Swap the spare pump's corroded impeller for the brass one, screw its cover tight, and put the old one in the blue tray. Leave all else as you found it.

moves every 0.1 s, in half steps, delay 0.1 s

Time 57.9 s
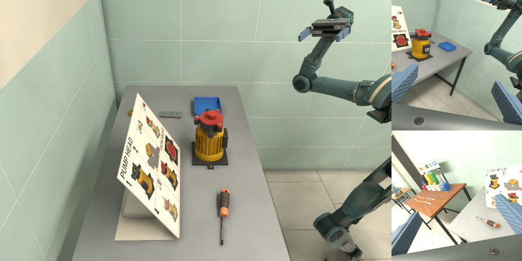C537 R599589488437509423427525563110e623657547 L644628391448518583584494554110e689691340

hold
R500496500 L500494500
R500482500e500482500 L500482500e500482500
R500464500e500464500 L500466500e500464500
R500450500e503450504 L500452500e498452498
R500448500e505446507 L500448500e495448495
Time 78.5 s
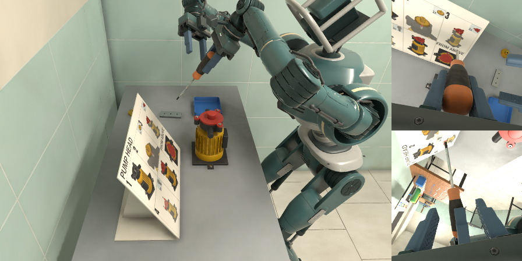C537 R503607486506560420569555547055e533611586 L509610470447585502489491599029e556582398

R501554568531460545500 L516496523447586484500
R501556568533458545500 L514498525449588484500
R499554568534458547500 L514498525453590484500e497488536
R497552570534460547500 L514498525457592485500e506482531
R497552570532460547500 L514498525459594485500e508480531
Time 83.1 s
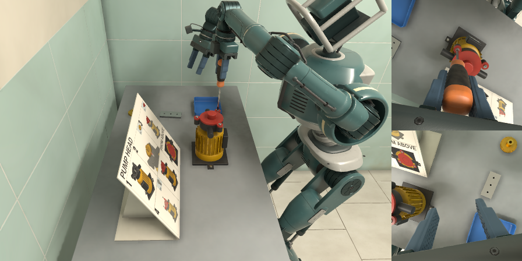C537 R501642533464591478447500585055e555619606 L525628494495600499545501411029e552579425

L500512500500378498500e523472520
L502512500498378500500e523474518
L502512500498378500500e521476518
L500512500498378498500e521478518
L500512500500378498500e523478518
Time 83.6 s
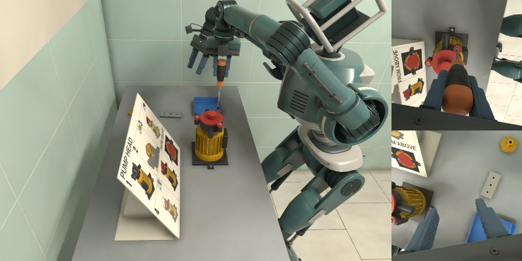C537 R501642533464591478447500585055e555619606 L525628494499600496600501500029e558572429

L502512502498378500500
L502512502498378500500
L500512502498378498500
L500514502500378498500e529478520
L500514502498378498500e534474523
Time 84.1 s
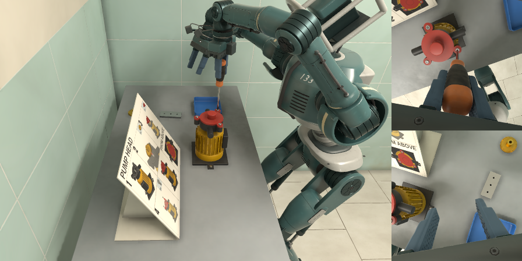C537 R501642533464591478447500585055e555619606 L525628494504600498545500589029e564566433

L502514502498378500500e525482514
L500514502498378500500e516490505
L500514502500378498500e510494501
L498512502500378498500e506494498
L498512502500378498500e506496498
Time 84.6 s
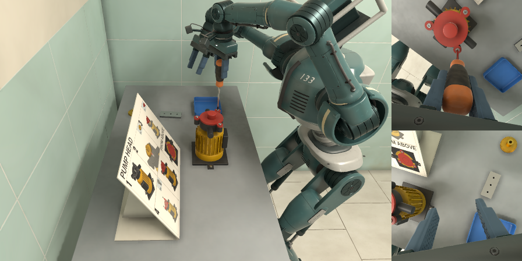C537 R501642533464591478447500585055e555619606 L525627495504600504440499580029e570562435

L498512502500378498500e504496498
L498514502500378498500e515490509
L498512502500382498500
L500512502500398500500
L500512502498420500500
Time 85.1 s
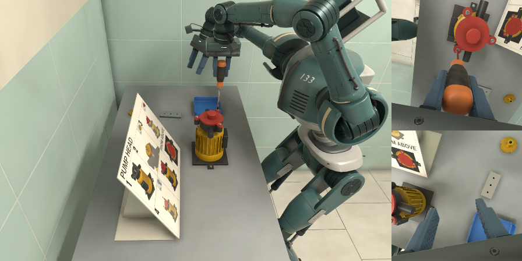C537 R501642533464591478447500585055e555619606 L525628495499600506403500474029e576558438

L498512502500454500500
hold
L500512500500496500500
hold
hold
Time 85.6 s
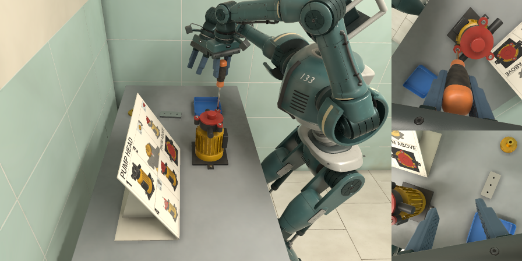C537 R501642533464591478447500585055e555619606 L525628495497600505415500448029e579557441

L500500502
L500488502500510500500
L500484502500550500500
R500500500 L502488500500594500500
L502496498500618500500
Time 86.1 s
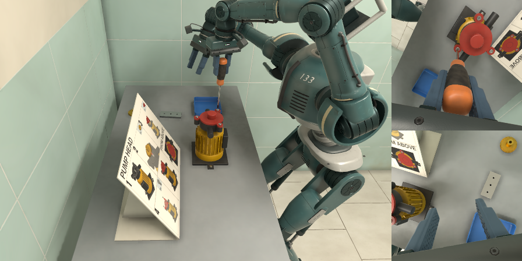C537 R501642533464591478447500585055e555619606 L525625495499600505402500480029e575559437

L500500500500622502500
L500500500500622502500
L502500500500622500500
L502500498500622500500e465528485
L500500498500622500500
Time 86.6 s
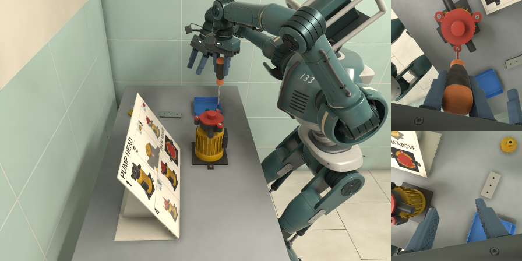C537 R501642533464591478447500585055e555619606 L525626495504600503440500580029e564566430

L502498498500622502500
L500500498500622502500
L500500498500622500500
L500500500500622500500e478526498
L500500500500622500500
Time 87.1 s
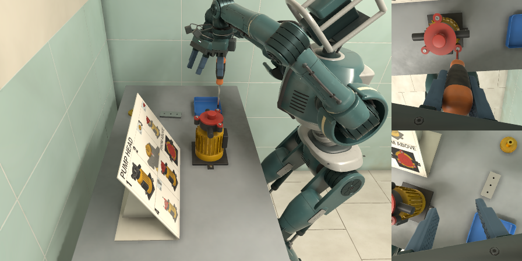C537 R501642533464591478447500585055e555619606 L525625494505600498535500593029e557573428

L500500498500622502500
L498500498500622502500
L498500500500622500500
L498502500500622500500e486520495
L498502500500622502500
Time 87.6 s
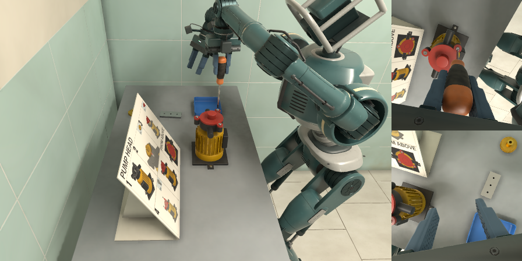C537 R501642533464591478447500585055e555619606 L525626494500600495600500498029e551580427

L498500500500622502500
L500500502500622500500
L500500502498622500500
L500498502500622502500
L500498500500624502500e489520491
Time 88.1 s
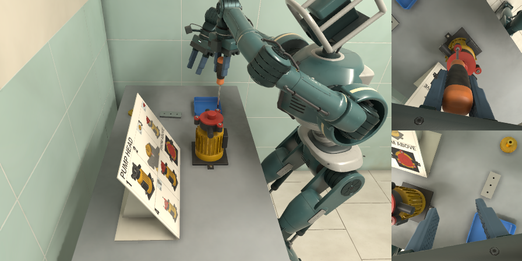C537 R501642533464591478447500585055e555619606 L525626495495600498541501409029e547587425

L500500500500622500500e497504490
L500500502500622500500e499502492
L500500502500622502500
L500504502500622502500
L500506500498616502500
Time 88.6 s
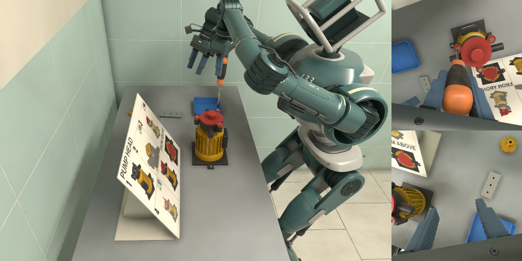C537 R501642533464591478447500585055e555619606 L525626495496600504436501423029e545591423

L502512500498574502500
L502516500500520500500
L500512500500454500500
L498506500500404498500
L498506500500382498500e514470501
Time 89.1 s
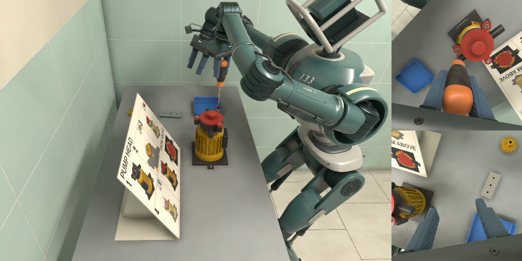C537 R501642533464591478447500585055e555619606 L525628495496600504437500422029e544593423

L498506500500376498500
L500506500500376500500
L500506500500376500500
L500506498500376498500
L500506498500374498500
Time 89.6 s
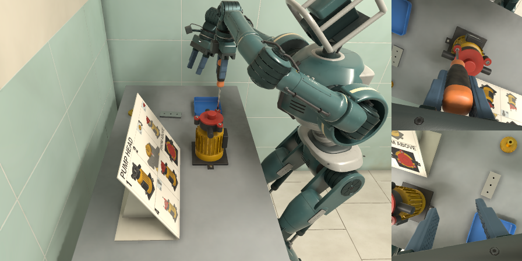C537 R501642533464591478447500585055e555619606 L525628495495600499532500405029e548586424

L500506500500374500500e517470511
L502506500500376500500
L500506500500376500500
L500506500500374498500
L500506500500374498500e521474510
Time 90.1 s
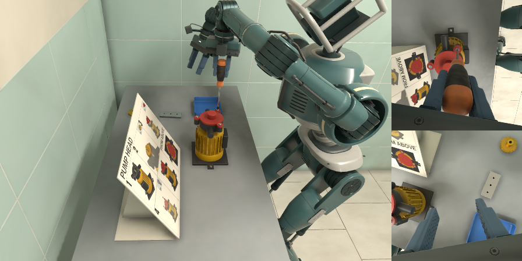C537 R501642533464591478447500585055e555619606 L525628494500600495600500499029e552579427

L502506500500376500500
L502506502498376500500e515482507
L502506502498376498500
L500506502500374498500
L502506502500374500500
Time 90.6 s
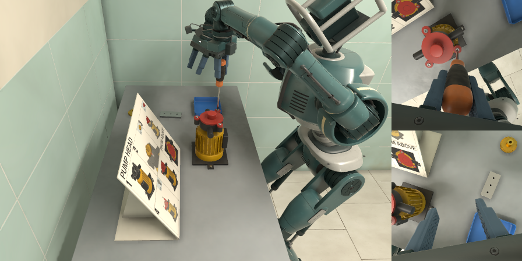C537 R501642533464591478447500585055e555619606 L525628495504600498554500584029e556574429

L502506502500376500500
L500506502500376498500e531470510
L498506502500376498500
L500506502500374498500
L500508502500374498500
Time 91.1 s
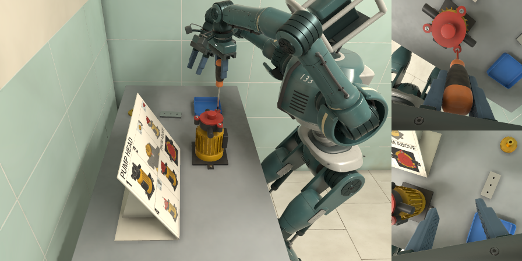C537 R501642533464591478447500585055e555619606 L525628495504600504439499579029e565565431

L498508502500376498500
L498508502498376498500
L498508502498374498500
L500508502500374498500
L500508500500384500500
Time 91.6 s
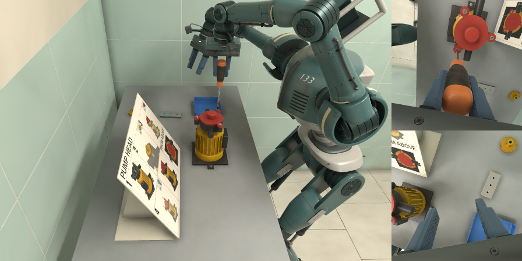C537 R501642533464591478447500585055e555619606 L525627495499600505402500479029e576558438

L500508500500426500500
L498508502500470500500
L498508502500492498500
hold
L500508500
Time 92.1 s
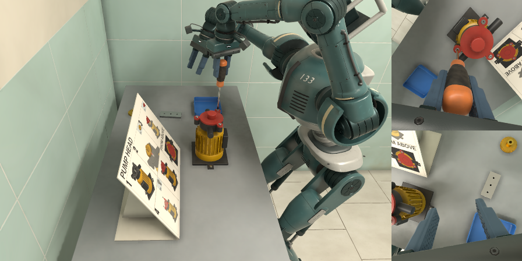C537 R501642533464591478447500585055e555619606 L525627495497600505414500448029e580557442

L500506500
L500498500
L500490502500508500500e489502485
L500486502500550500500e469508465
L502490500500594500500e455518456
L500496498500616500500e453524460
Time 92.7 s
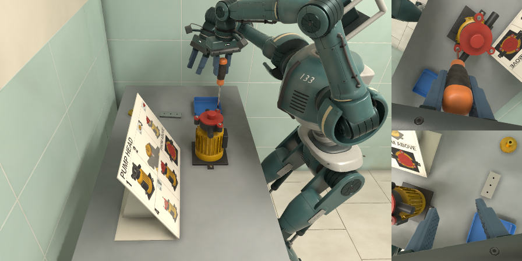C537 R501642533464591478447500585055e555619606 L525626495499600505402500481029e574559436

L500498500500622502500
L502498500502622502500
L502500500500622500500
L500500498500622500500
L500500498500622502500
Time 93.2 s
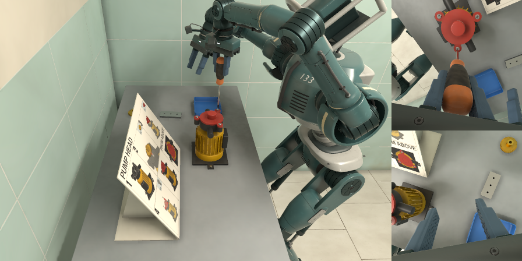C537 R501642533464591478447500585055e555619606 L525625495504600504431500573029e565565430

L502500498500622502500e474526494
L502500500500622502500
L500500500500622500500
L498500498500622500500e482520501
L500500498500622502500
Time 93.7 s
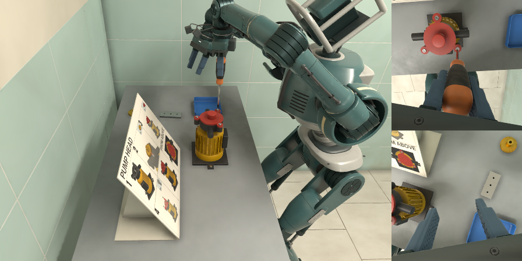C537 R501642533464591478447500585055e555619606 L525625495505600498535500594029e557574428

L500500500500622502500
L498500500500622500500
L498500500500622500500e484520497
L500500498500622502500
L500500498500622502500
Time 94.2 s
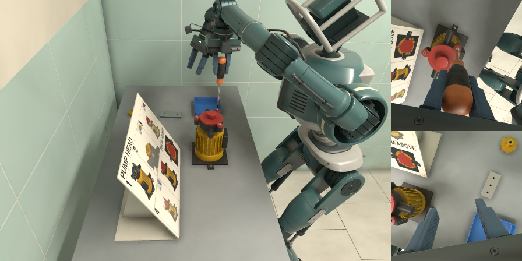C537 R501642533464591478447500585055e555619606 L525626494500600495600500509029e552579428

L498500500500624500500
L498500502500624500500
L498500502500622502500e489520493
L500500502500622502500
L500500502498622502500
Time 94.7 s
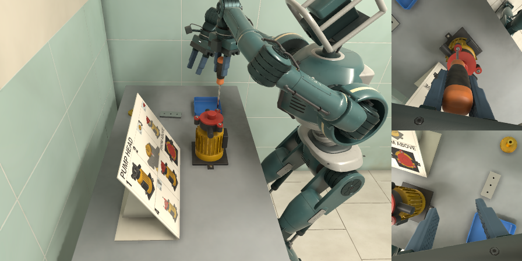C537 R501642533464591478447500585055e555619606 L525626495495600499541501409029e547587425

L498500500498622500500e491518491
L500500500500622500500
L502500502500622500500e499504492
L502502502500622502500e500502494
L500504502500614502500
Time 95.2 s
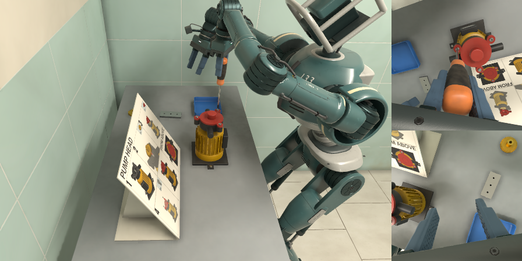C537 R501642533464591478447500585055e555619606 L525626495496600504436500423029e546590423

L500512500500574502500
L500518500500520500500
L500512500500454500500
L500506500500404500500
L498506500500382498500e514470503
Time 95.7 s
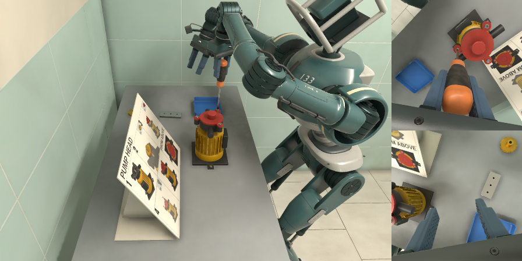C537 R501642533464591478447500585055e555619606 L525628495495600504437500422029e545591422

L498506500500376498500
L500508500500376498500
L500508500500376500500
L500508498500376500500
L500508498500374498500e519470512
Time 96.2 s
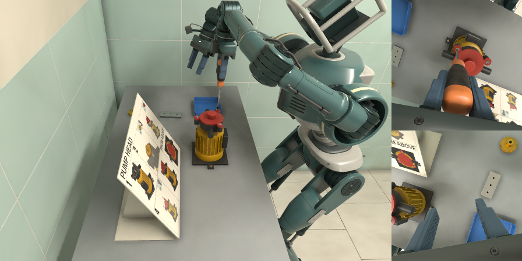C537 R501642533464591478447500585055e555619606 L525628495495600498542501409029e549583425

L500508500500374498500
L500508500498376500500
L502508500500376500500
L502508500500374500500
L500508500500374498500
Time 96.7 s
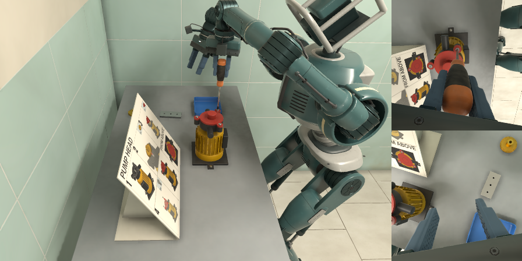C537 R501642533464591478447500585055e555619606 L525628494499600495599501488029e553577427

L500508500500376498500
L502508502500376498500
L502508502498376500500
L502508502498374498500
L500508502500374498500
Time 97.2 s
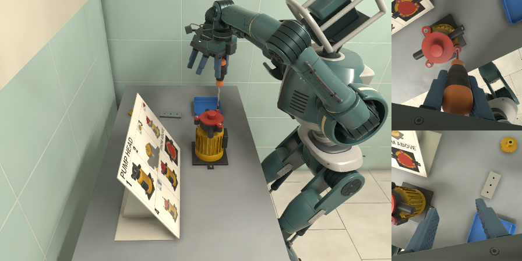C537 R501642533464591478447500585055e555619606 L525627495504600498544500590029e559571430

L500508502500376498500e531470512
L500508502500376498500
L500508504498376500500
L500508504498374498500
L500510502500374498500
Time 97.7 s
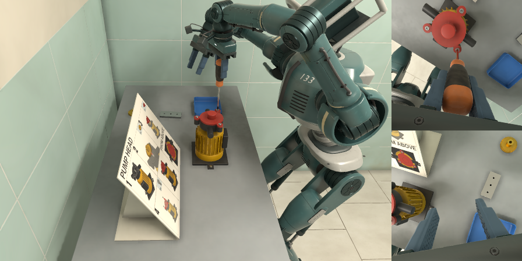C537 R501642533464591478447500585055e555619606 L525627495504600503439500579029e568563433

L500508502500376500500e533478517
L498510502500376500500e525484514
L498510502500374498500
L498510500500374498500
L498510500500384500500
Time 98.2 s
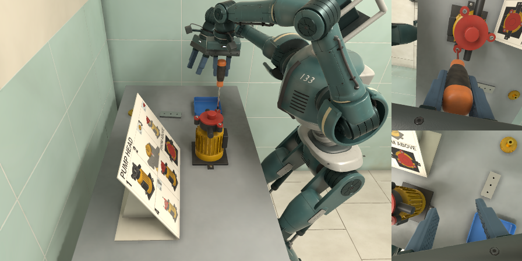C537 R501642533464591478447500585055e555619606 L525627495499600506401500490029e574559437

L498510500500426500500
L498510500500470500500
hold
hold
L500500502
L500490502500506500500e489502487
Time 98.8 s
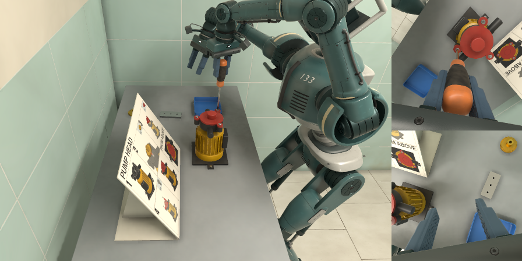C537 R501642533464591478447500585055e555619606 L525627495497600505414500448029e580557442

L500488502500548500500e469510465
L500490500500594500500
L500496498500618500500
L502498500500622500500
L502500500500622502500
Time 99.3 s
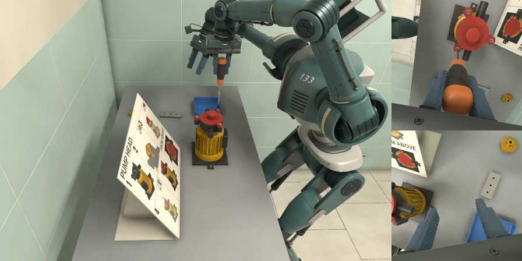C537 R501642533464591478447500585055e555619606 L525625495501600505401500514029e569562433

L502500498500622502500
L502500498500622500500
L500500498500622500500e467530489
L500500498500622500500
L500500498500622502500
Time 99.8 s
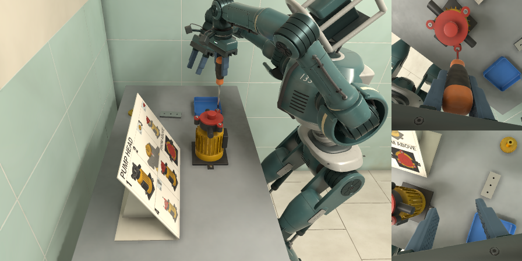C537 R501642533464591478447500585055e555619606 L525625495505600502459500591029e561568429

L500500500500622502500
L500500500500622500500e486518501
L500500500500622500500
L500500498500622500500
L498500498500622500500
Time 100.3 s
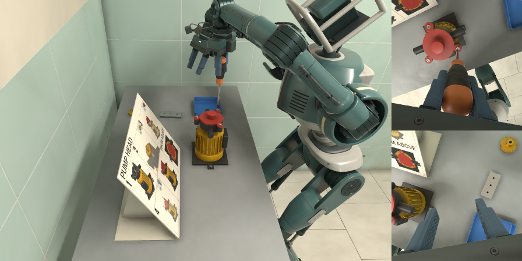C537 R501642533464591478447500585055e555619606 L525625495504600497564500577029e555575429

L498500498500622502500e486518495
L498500500500622502500
L500500500500622500500
L498500500500622500500
L498500502500622500500
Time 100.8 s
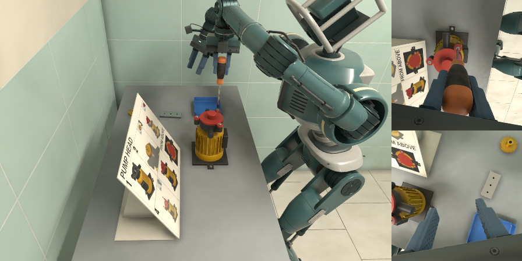C537 R501642533464591478447500585055e555619606 L525626494498600495594500465029e550583427

L500500502500622500500e487520491
L500500502500622502500
L500500500500624502500
L500500500500624502500
L500500502500622500500e492516493
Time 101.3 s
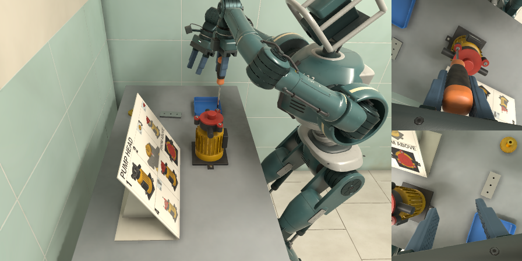C537 R501642533464591478447500585055e555619606 L525626495494600499520501402029e547588424

L500500502498622500500
L500502502498622502500
L502506502500614502500
L502512500500574500500
L500516500500520500500
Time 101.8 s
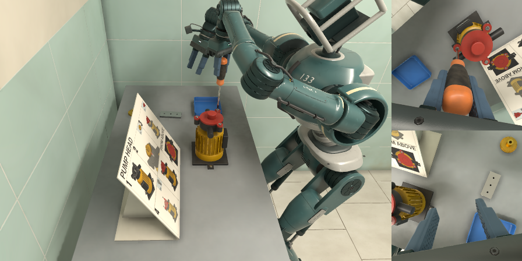C537 R501642533464591478447500585055e555619606 L525627495497600505417500444029e543595423

L500512500500454500500
L498508500500404500500e510476499
L498508500500382498500e514470501
L498508500500376498500
L498508500500374500500
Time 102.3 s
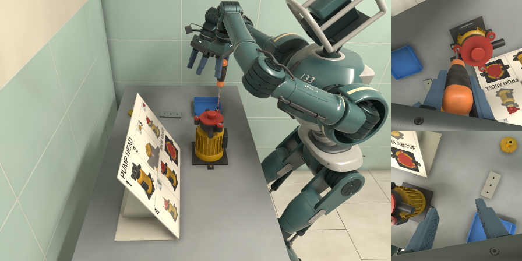C537 R501642533464591478447500585055e555619606 L525628495495600503455500410029e545591423

L500508500500374500500
L500508500500376500500
L500508498500376498500
L500508498500374498500e515474509
L500510500500374498500e517472511
